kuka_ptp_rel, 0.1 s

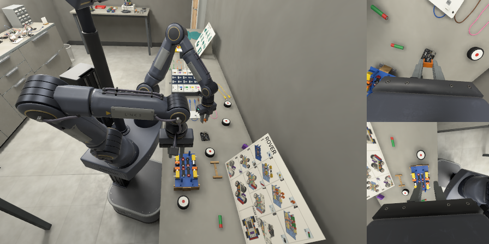R joints -16 3 3 104 -19 81 -86, 360 -190 320, 0 0 -100, -94 -33 0, 30. L joints 3 23 6 114 -31 48 -21, 409 221 134, 0 0 -100, 70 71 1, 24. Torso joints 524. Base. Camera 467 -528 853, -17 68 -71, 96 29 4

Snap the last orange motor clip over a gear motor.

L: PTP_REL {A1 -2.95, A2 1.32, A3 0.98, A4 -0.47, A5 -0.45, A6 0.56, A7 1.99}
L: GRIP(0.0)
